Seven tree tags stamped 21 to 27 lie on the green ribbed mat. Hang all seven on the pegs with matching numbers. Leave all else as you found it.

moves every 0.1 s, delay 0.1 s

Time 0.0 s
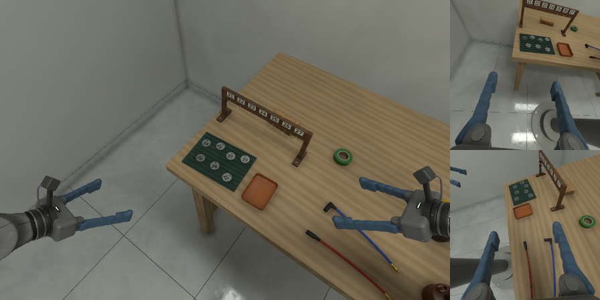C556 R574655321441566546566506575124e647658229 L427673328553562558576495435124e360589227

hold
R499500500
R496499501501499501500
R491499503502497502500e501499502
R485498504504495503500e502497504
R478497506505493505500e503495505
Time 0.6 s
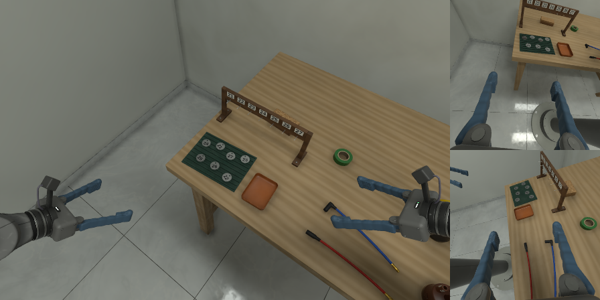C556 R572655321439564546564506577124e647657230 L427673328553562558576495435124e360589227

R471495507507491507500e503496507
R465494508508490509500e503495508
R460493508510489511500e503495509
R457491508510489513500e504494509
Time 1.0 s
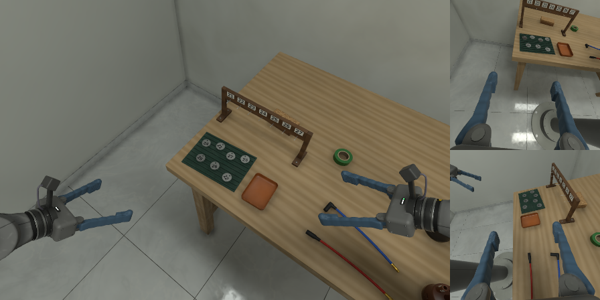C556 R561653324429555544555504584124e648655233 L427673328553562558576495435124e360589227

R456490508510490515500e504493510
R457489508510493517500e504492510
R460490509509495519500e504492509
R465490511508498520500e505491508
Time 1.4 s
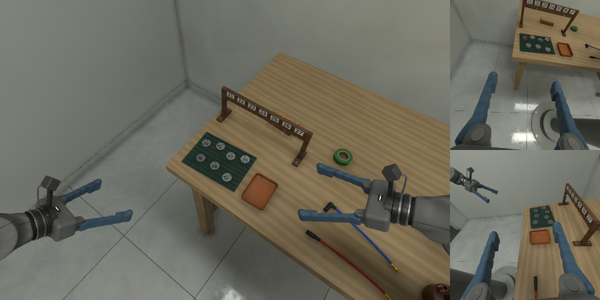C556 R547650327416537541545504589124e650652237 L427673328553562558576495435124e360589227

R471493513507502520500e505490508
R479497517506506519500e506489508
R488502519504510517500e506488507
R497508522502513515500e506488506
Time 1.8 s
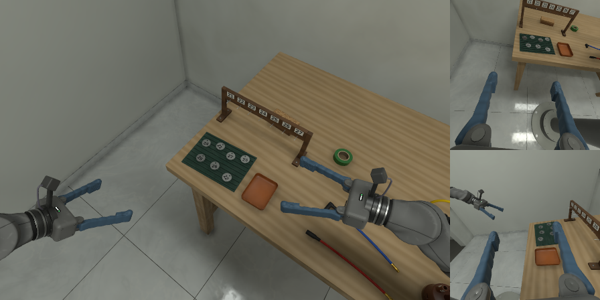C556 R539649331413515546548507588124e651649240 L427673328553562558576495435124e360589227

R505514523501515513500e505488505
R513520524500517510500e505488505
R519525523499519507500e505488504
R525529522498520505500e505488503
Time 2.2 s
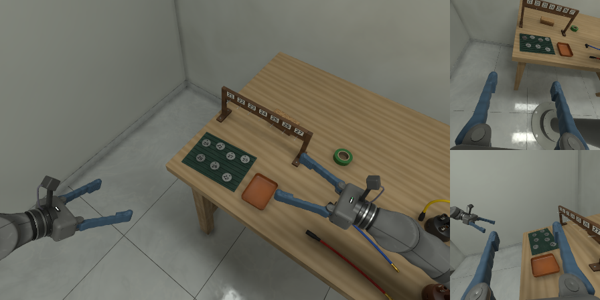C556 R541654339421504561561514578124e653645241 L427673328553562558576495435124e360589227

R528531519497519502500
R530531516498518500500
R529529512498516498500e504490501
R526526509498514498500e503492501
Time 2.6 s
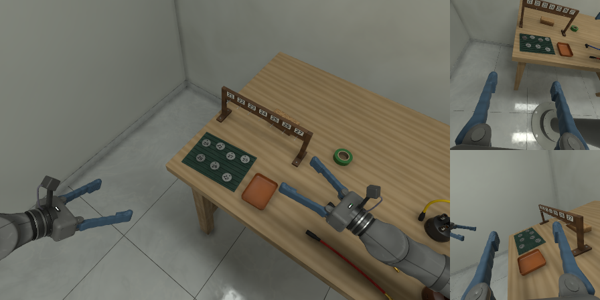C556 R551664345435505576576517563124e654642242 L427673328553562558576495435124e360589227

R522521506498511498500e503492502
R517516504498508498500
hold
R505505501
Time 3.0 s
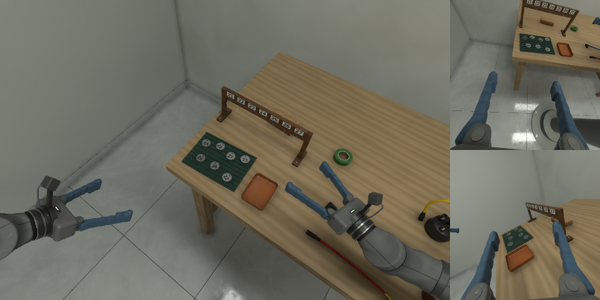C556 R557670347444508582582516555124e655640242 L427673328553562558576495435124e360589227

R502502500500501500500
hold
R500500500
hold
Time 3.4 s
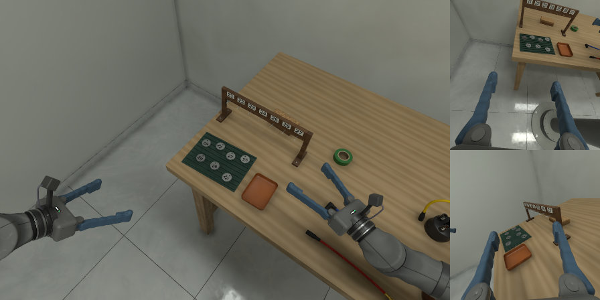C556 R557670347444508583583516554124e655640242 L427673328553562558576495435124e360589227

R499500500500500500486
R494500504
R488501509499501500473
R476503520498506499500e485519530
R465505529495511498460e474529546
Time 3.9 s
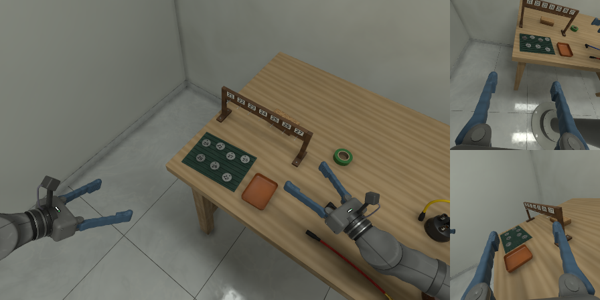C556 R554670349446508584584517552110e653643246 L427673328553562558576495435124e360589227

R457508536492518497473e459542560
R454512537488524496484
R454515536485528495500
R454516534484530494486
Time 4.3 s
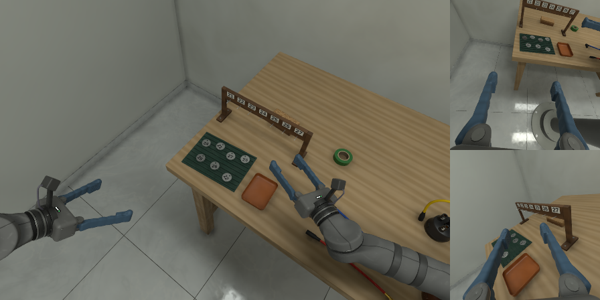C556 R540673362467518593594518529069e636659265 L427673328553562558576495435124e360589227

R455516534483531494500
R456516533484532494486
R457518533484533494500
R458520531484534494495
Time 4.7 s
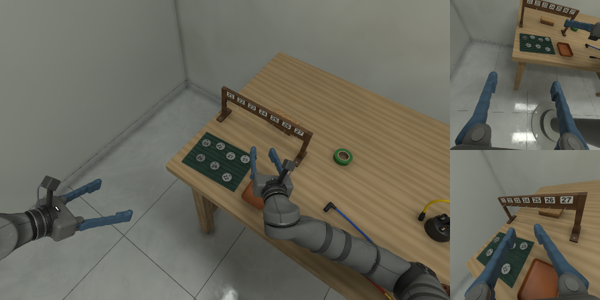C556 R525679373502536593599514493042e598677280 L427673328553562558576495435124e360589227

R459525530484533495500
R459531529485532495500
R463537525488527496500
R469542519491520497500
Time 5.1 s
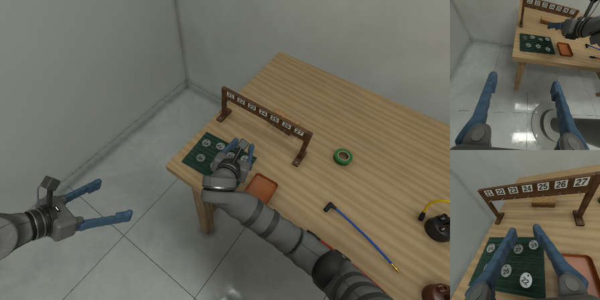C556 R512688384535550579590504457038e556676287 L427673328553562558576495435124e360589227

R480539512495512498500
R490532507
R497522503
R500512501500501501500
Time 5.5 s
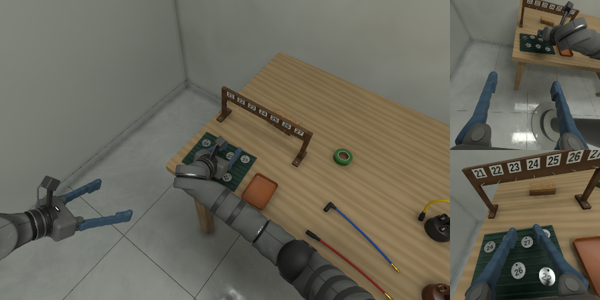C556 R506699387545552572585499448038e543670289 L427673328553562558576495435124e360589227

hold
hold
hold
hold
hold
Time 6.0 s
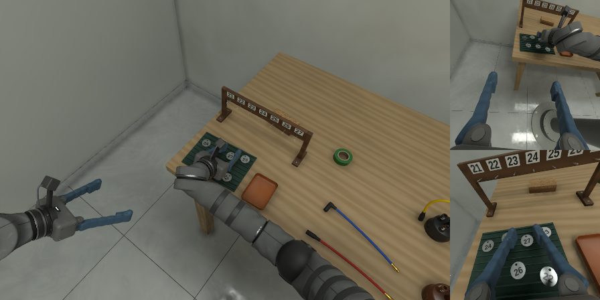C556 R506700387545553572585500447038e543670289 L427673328553562558576495435124e360589227

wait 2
R500505500
R501510500
R501514500
R500514500500500500497
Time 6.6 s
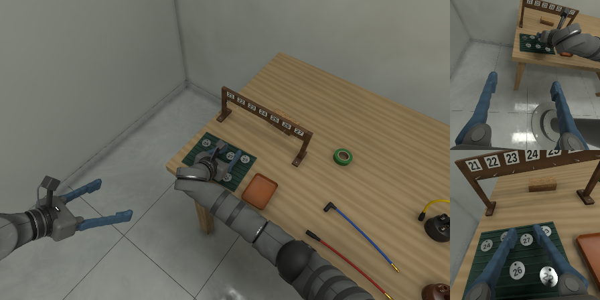C556 R507703387545553572585500447038e543671288 L427673328553562558576495435124e360589227

R500513500
R500512500500500500494
R500509500
R499508500499500500496
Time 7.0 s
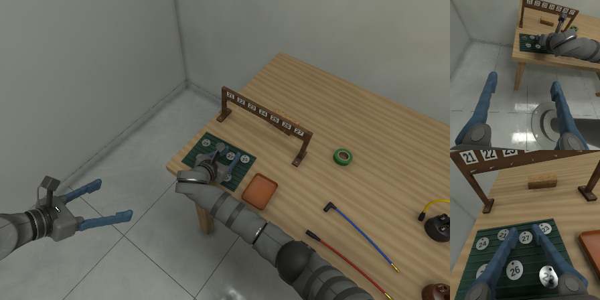C556 R507705387545552573585500447032e543671288 L427672328553562558576495435124e360589227

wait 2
R500509500499500501500
hold
R500507500
R500504500
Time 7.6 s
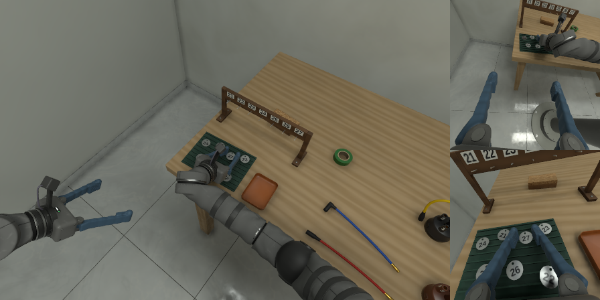C556 R507706387545552573585500447030e543671288 L427672328553562558576495435124e360589227

R500497500
R500490499
R503480498500499499500
R508472496501497496500e515505501
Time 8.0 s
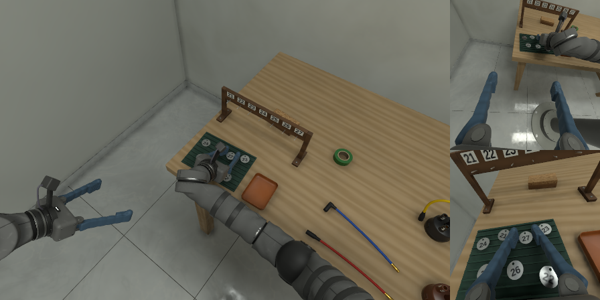C556 R507703387545553572585500447030e543671288 L427673328553562558576495435124e360589227

R519468493502491488500
R527468489504486481500
R532471487506481474500
R531476487507479471500
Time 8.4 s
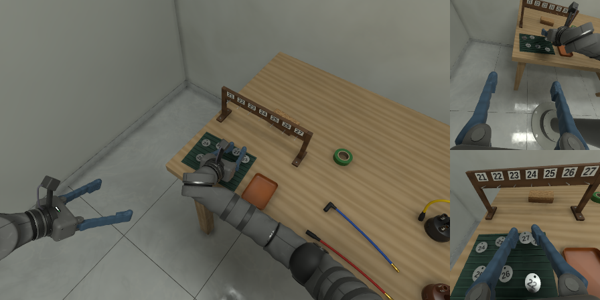C556 R514693384542542580590486459030e557675288 L427672328553562558576495435124e360589227

R531481488507478469500
R530484488507478469500
R531485488506478469500
R531486488506477469500
